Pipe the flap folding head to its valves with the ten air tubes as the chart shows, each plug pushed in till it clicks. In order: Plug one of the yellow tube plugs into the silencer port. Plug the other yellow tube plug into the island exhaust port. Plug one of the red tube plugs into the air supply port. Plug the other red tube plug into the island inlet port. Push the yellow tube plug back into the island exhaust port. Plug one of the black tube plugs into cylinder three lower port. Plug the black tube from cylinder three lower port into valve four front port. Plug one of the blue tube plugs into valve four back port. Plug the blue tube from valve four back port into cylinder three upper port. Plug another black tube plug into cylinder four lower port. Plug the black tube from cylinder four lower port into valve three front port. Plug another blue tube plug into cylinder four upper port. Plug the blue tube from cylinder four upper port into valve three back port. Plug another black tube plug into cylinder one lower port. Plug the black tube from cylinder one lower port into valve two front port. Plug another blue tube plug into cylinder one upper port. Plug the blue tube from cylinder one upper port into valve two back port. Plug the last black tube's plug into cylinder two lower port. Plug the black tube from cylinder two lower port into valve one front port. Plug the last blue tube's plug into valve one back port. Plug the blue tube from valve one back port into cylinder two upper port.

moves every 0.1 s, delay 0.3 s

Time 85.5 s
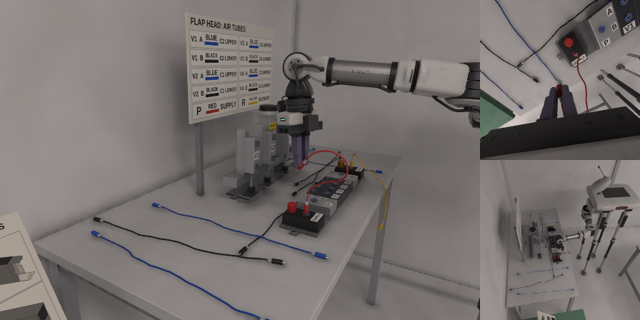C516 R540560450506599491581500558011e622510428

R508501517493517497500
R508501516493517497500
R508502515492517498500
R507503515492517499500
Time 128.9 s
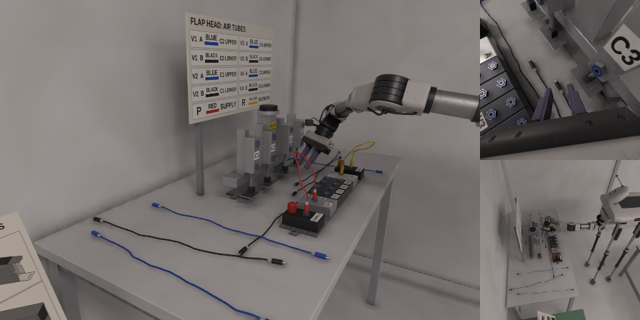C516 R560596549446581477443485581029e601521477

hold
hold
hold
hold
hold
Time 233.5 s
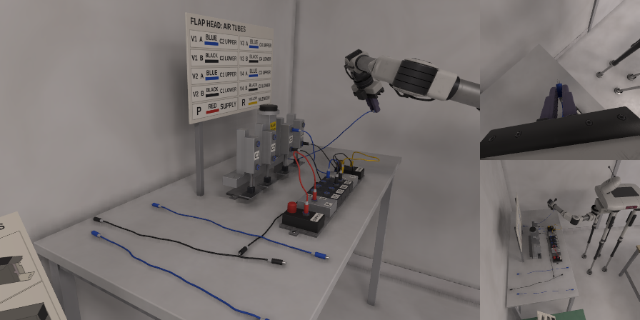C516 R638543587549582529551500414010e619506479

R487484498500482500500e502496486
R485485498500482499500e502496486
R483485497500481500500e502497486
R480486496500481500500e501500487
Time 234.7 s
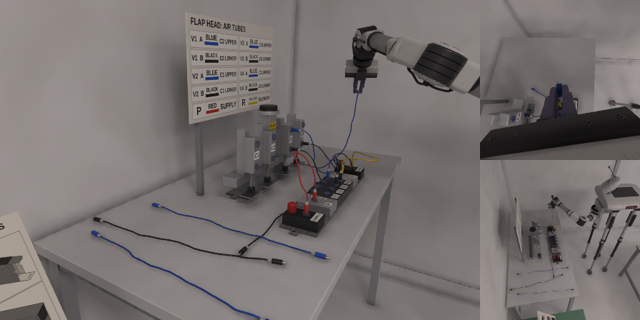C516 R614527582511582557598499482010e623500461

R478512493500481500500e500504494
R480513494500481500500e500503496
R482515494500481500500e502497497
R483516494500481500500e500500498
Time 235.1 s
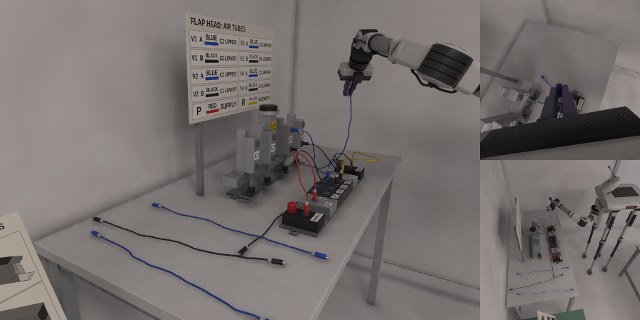C516 R604530579496582557600500507010e623501458

R484519494499481500500e497508500
R485521495500482500500
R486523495500482500500
R487524494500481500500
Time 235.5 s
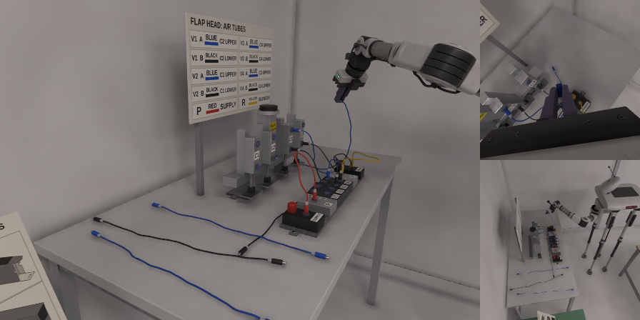C516 R596536577480582554594500535010e623501456

R487524495499481500500e496507507
R487524495499481500500e493514509
R487523495500481500500e495509510
R488520496500482501500
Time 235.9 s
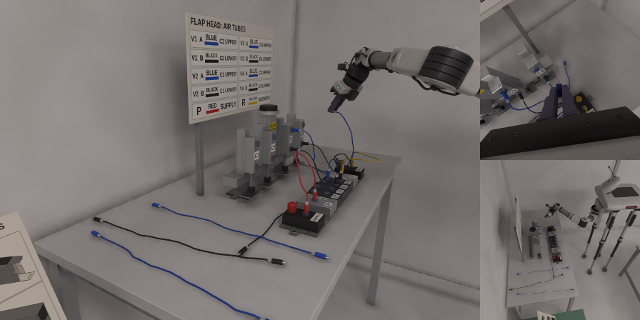C516 R590546575466582546580499560010e623502457

R486517500500486500500
R483514504500491500500
R482508506
R485502507500499500500
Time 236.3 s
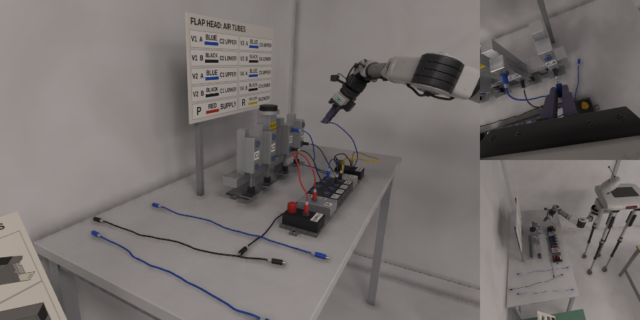C516 R584556572454582535561500580010e620506462

R492500505
hold
R499500500
hold
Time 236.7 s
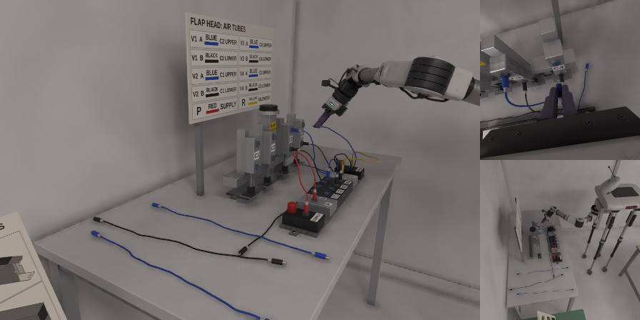C516 R577559575452582531554500584010e619508467

hold
hold
hold
R497500503500499500500
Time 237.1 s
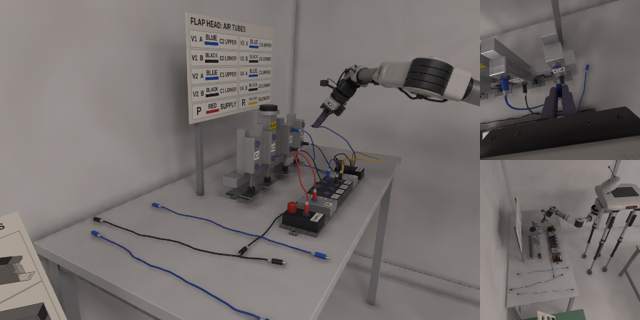C516 R576559575452582531554500584010e619508467

R494500506
R491501508499499500500
R491501508
R492501506500499500500
R493500505
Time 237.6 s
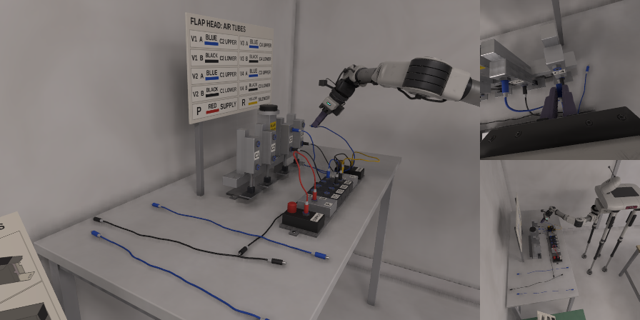C516 R575559577452582530553500585010e618509470

R493499504
R495500503
R496500502
hold
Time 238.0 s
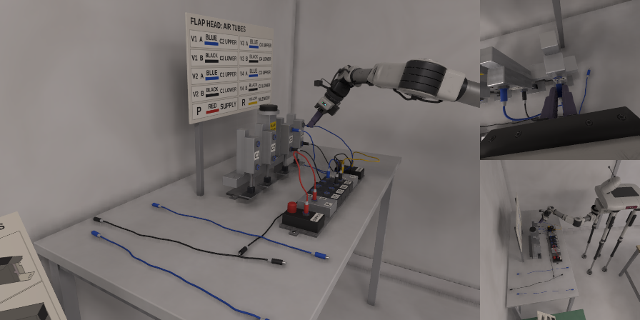C516 R571560579451582530552500585010e618509473

hold
hold
R496500502
R494500503
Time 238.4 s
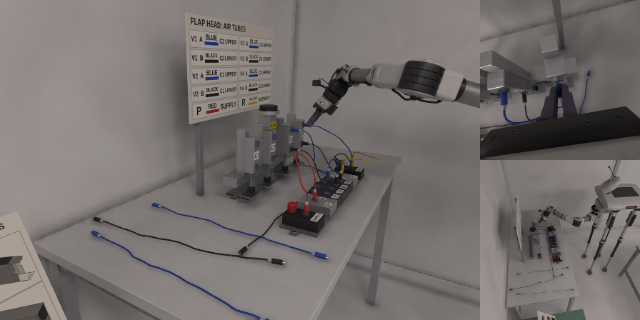C516 R570560580452583529552500585010e618510474

R492500504
R491500505
R492500504
R492500504
hold
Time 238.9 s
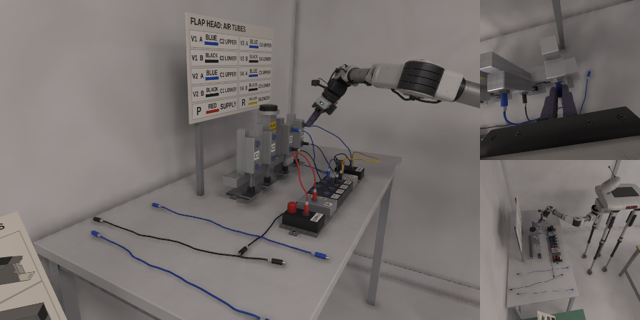C516 R569560581452583529552500585010e618510476

R493500504
R496500502
R498500500
R500500499
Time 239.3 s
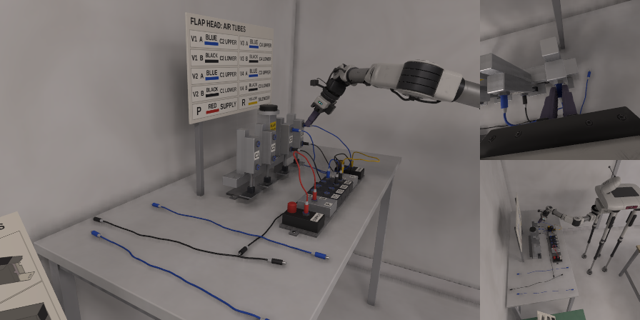C516 R569560581453584529552500585010e618510476

R501500499
hold
R501500499
hold
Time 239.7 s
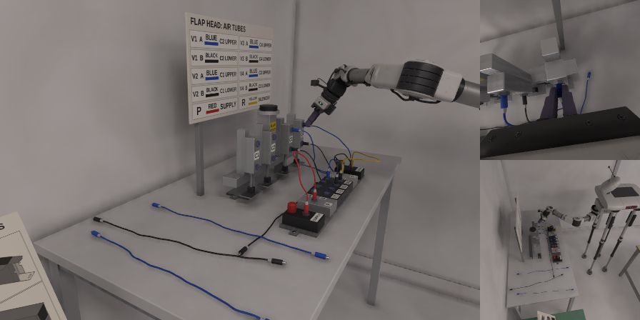C516 R569560581452582530552500585010e618510475

hold
R501500499500500500518
R500500500
hold
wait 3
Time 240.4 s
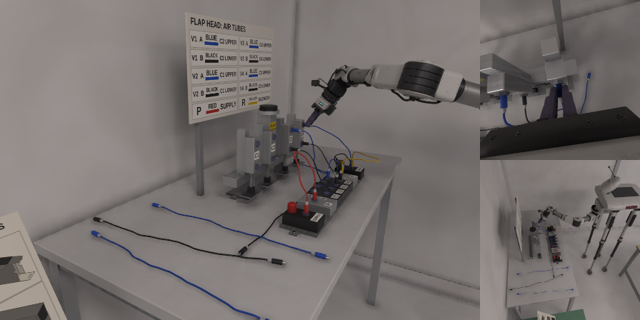C516 R569560581451582530552500585016e618510475

hold
R505494497
R511487494
R522483491501501502500
R528486493502501504500
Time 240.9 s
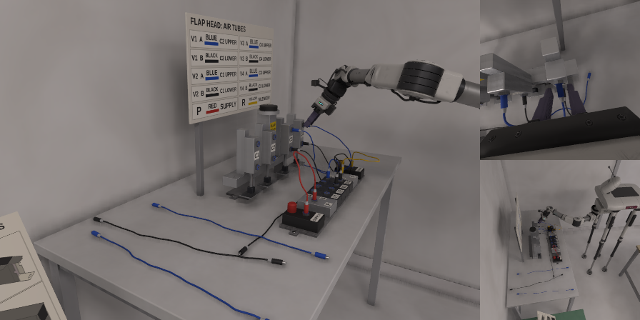C516 R569559581451582530552500585028e618509474

R520505510503501504500
R506527528503501504500
R500538539502501504500
R499538540502501504500
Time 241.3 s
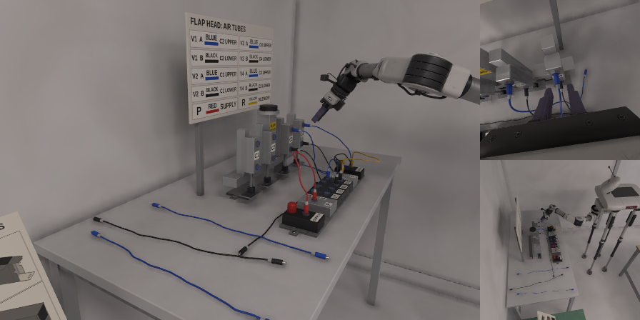C516 R579554578448579532553500585028e619506470

R499537538503502504500
R498539536503502505500
R498542533503501505500
R498544529503501504500
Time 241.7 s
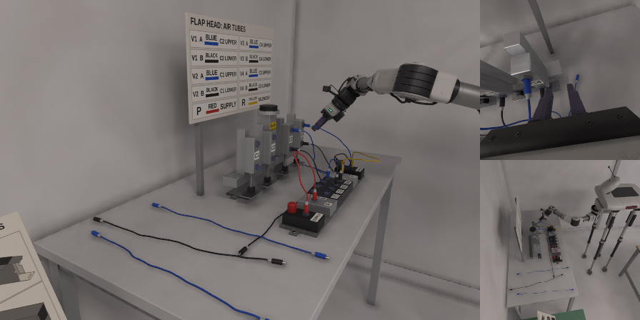C516 R579569594445575536554500584028e617516485

R496542521502501503500
R494537514
R494530508e502517512
R494522504e502511509
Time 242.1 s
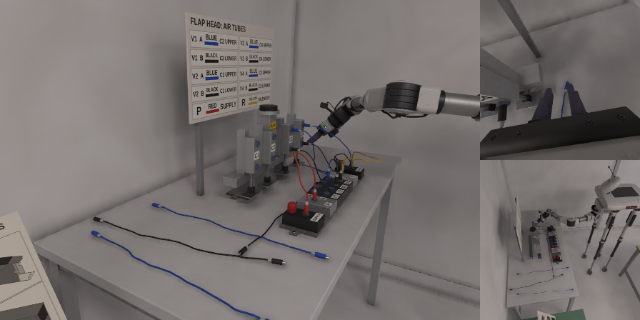C516 R578587608441570540556500583028e617528496

R497512502
hold
hold
hold
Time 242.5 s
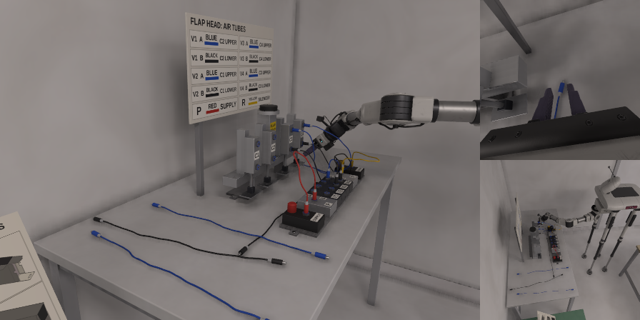C516 R576598611440570540556500583028e618533500

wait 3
R493507504
R487514508
R488520507
R492520505
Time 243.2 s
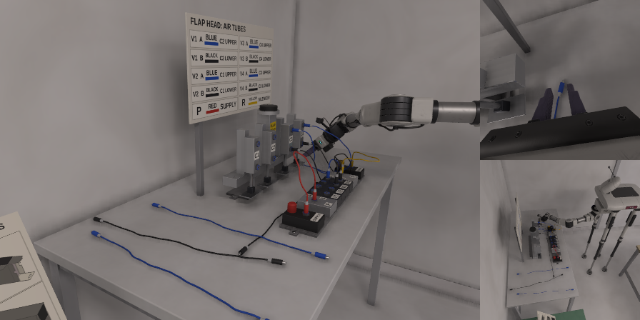C516 R575599611440569540556500583028e618535501

R496516502
R500512501
R500506500
hold
